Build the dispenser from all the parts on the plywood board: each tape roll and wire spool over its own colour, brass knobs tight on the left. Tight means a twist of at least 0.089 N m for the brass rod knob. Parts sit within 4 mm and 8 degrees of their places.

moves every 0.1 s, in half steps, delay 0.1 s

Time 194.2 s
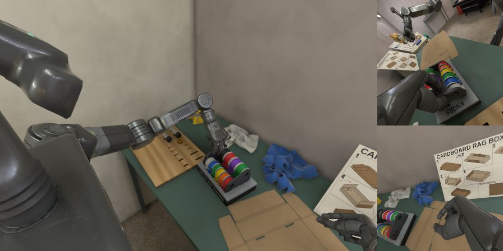C537 R593632322447562558584526548004t515533624i516560625m506544574r490540566l479539560e553623222 L529653411506600498450505586003t515463624i524446626m506445626r490457556l478458551e452617396

L498512498
L498510498
L498506500
hold
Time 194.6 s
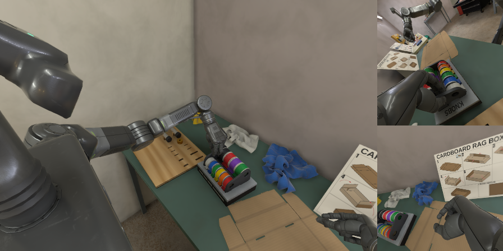C537 R593632322447562558584526548004t515533624i516560625m506544574r490540566l479539560e553623222 L529656411506600498450505586003t515463624i524446626m506445626r490457556l478458551e452618396

hold
hold
L498500498t501490497i499505498m499505497
L498502498t499500500i500501500m500501500
L498504500t500501500i500499500m500499500
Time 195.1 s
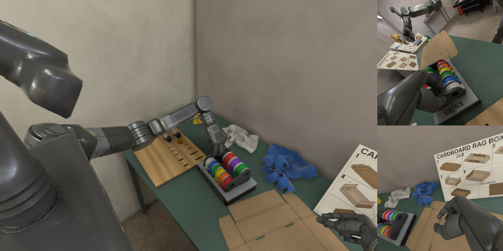C537 R593632322447562558584526548004t515533624i516560625m506544574r490540566l479539560e553623222 L529657411506600498450505586004t515464624i524445626m506445626r490457556l478458551e452618396

L498502500t500501500i500498500m500498500
Lt500501500i500498500m500498500
Lt500502500i500497500m500497500
Lt500508500i500491500m500491500r500502504l500501503
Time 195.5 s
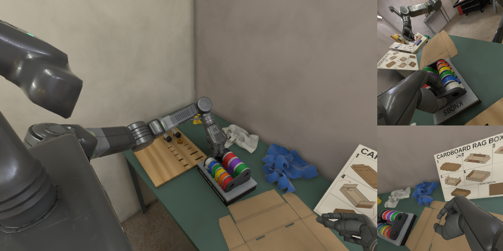C537 R593632322447562558584526548004t515533624i516560625m506544574r490540566l479539560e553623222 L529657411506600498450505586009t515466624i524443626m506442626r490457556l478458551e452618396

L498492500t500513500i500486500m500487500
L496472500500498500500t500509500r500502507l501502506
L492450504500494500500r500500504
L472442522498476502500r500500504l500500503
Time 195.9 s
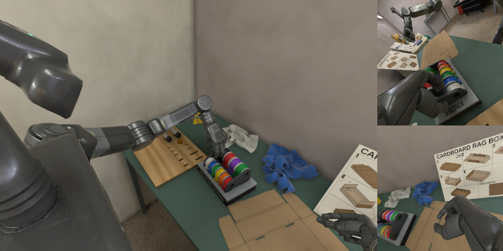C537 R593632322447562558584526548004t515533624i516560625m506544574r490540566l479539560e553623222 L528653411506600498449505586033t514477624i524429626m506430626r490459562l479461557e451617397

L450450544494456502500m500499499l500500502
L428466564492442504500r500500502l500500502
L414480574490436504500r500500502
R498498502 L406490582490436504500
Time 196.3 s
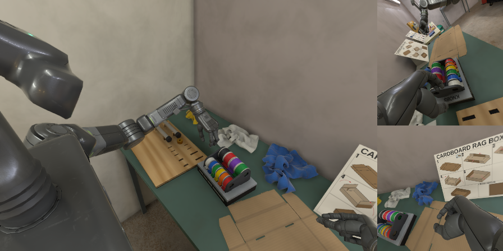C537 R593632322447562558584526548004t515533624i516560625m506544574r490540566l479539560e553623222 L516645422505600495422507563034t514477624i524429626m506429625r490459565l478461559e437619400

L398494588490436504500r500501501
L392496594490434504500
L390498596492434504500e404490506
L390508596492436504500
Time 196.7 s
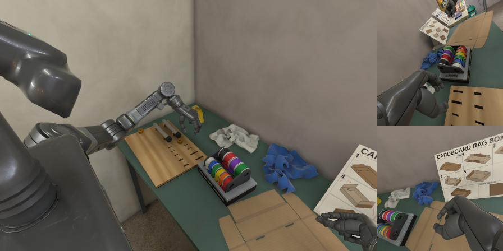C537 R593632322447562558584526548004t515533624i516560625m506544574r490540566l479539560e553623222 L496645440506599491403508522034t514477624i524429626m506429625r490460566l478460559e418619401

L392520594492436506500
L396538590492434506500
L404552584492434504500
L412568576492436504500
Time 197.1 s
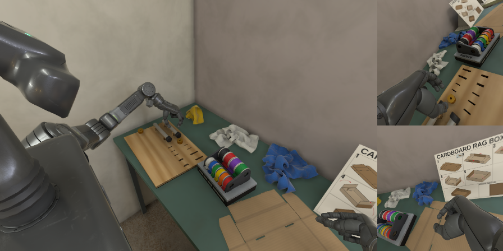C537 R593632322447562558584526548004t515533624i516560625m506544574r490540566l479539560e553623222 L476652458508599487403505478034t514477624i524429626m506429625r490460566l478460559e404618400

L422576566492442504500
R500500498 L442568550494454504500
L462552532496468504500
R502500498 L480534516498480504500
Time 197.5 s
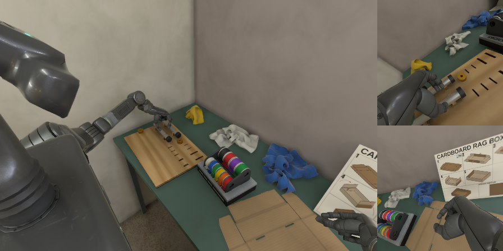C537 R593632322448562558584526548004t515533624i516560625m506544574r490540566l479539560e553623223 L463665469510598485415501447034t514477624i524429626m506429625r490460566l478460559e401621397

L490516506500488502500
R500498498 L498504502
L500500498
hold
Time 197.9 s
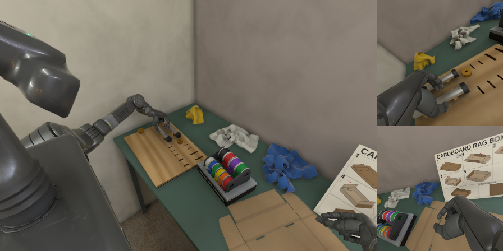C537 R593632322447562558584526548004t515533624i516560625m506544574r490540566l479539560e553623223 L462667470510598485418500443034t514477624i524429626m506429625r490460566l478460559e401621397

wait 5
L502496498
hold
hold
hold
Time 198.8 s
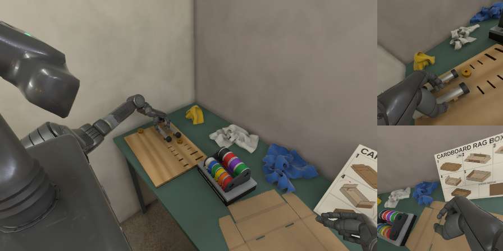C537 R593632322447562558584526548004t515533624i516560625m506544574r490540566l479539560e553623223 L462667470510598486418500443034t514477624i524429626m506429625r490460566l478460559e401621397

L500510498
L498522496
L498530496
L498526498
L500516498
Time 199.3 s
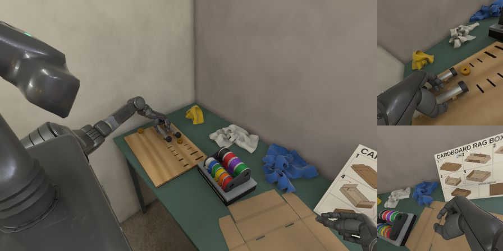C537 R593632322447562558584526548004t515533624i516560625m506544574r490540566l479539560e553623223 L462672470510598486418500443034t514477624i524429626m506429625r490460566l478460559e402623396

hold
hold
hold
Lt501495500i500507499m500504500
hold
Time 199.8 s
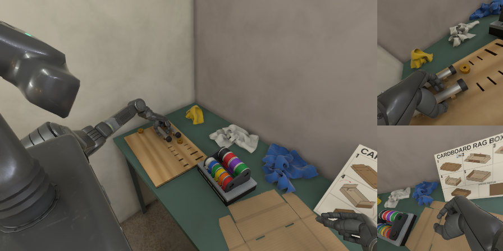C537 R593632322447562558584526548004t515533624i516560625m506544574r490540566l479539560e553623223 L462673470510598486418500443032t515476624i524430626m506430625r490460566l478460559e403623396

Lt500495500m500504500
Lt500496500i499504500m500504500
Lt500496500i500504500m500504500
Lt500496500m500504500
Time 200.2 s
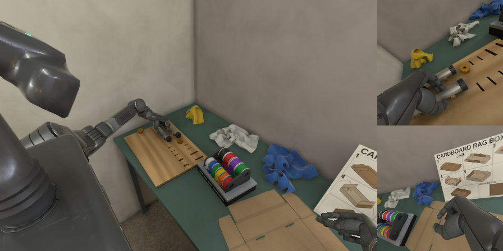C537 R593632322447562558584526548004t515533624i516560625m506544574r490540566l479539560e553623223 L462673470510598486418500443021t515471625i524436625m506435625r490460566l478460559e403623396

Lt500501500i500499500m500504500
Lt500498500i499501500m500501500
Lt501487496i499506498m500504498r500500499l501500499
Lt502476491i498512496m500509495r500500497l501500497
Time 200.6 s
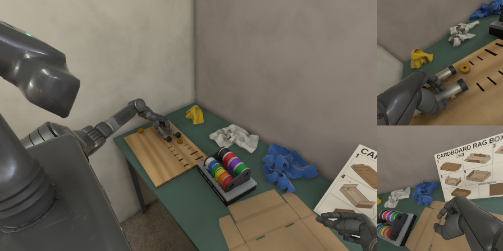C537 R593632322447562558584526548004t515533624i516560625m506544574r490540566l479539560e553623223 L462673470510598486418500443019t515470625i524437625m506436625r490460566l478461559e403623396

Lt503470488i498515495m499513494
Lr500500497
L500484498m499513494r500500497l501500498
L500462498l501499498
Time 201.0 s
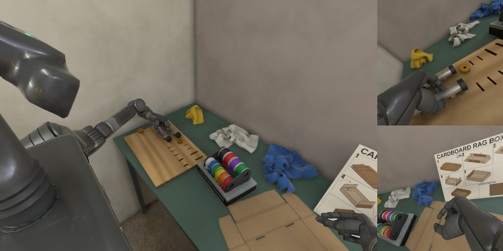C537 R593632322447562558584526548004t515533624i516560625m506544574r490540566l479539560e553623223 L462673470510598485418500443016t515468624i524437625m506437625r490460562l479460556e402623396

L502428498r500500497l500499498
R500498496 L504394494
L512372486500502500500r500499497l500500498
L522364474
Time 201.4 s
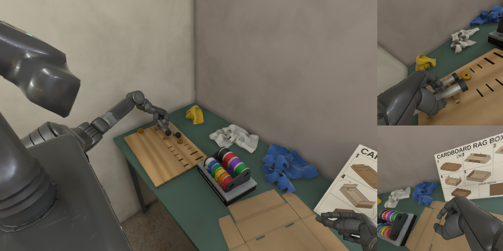C537 R593632322447562558584526548004t515533624i516560625m506544574r490540566l479539560e553623223 L463655469510598486418500443016t515468624i524438625m506437625r490460559l479459554e399618398

L544380452500502500500r500499498l500499498
L570406426
L588438406500502500500
L598458396500504498500r500499499l500499499
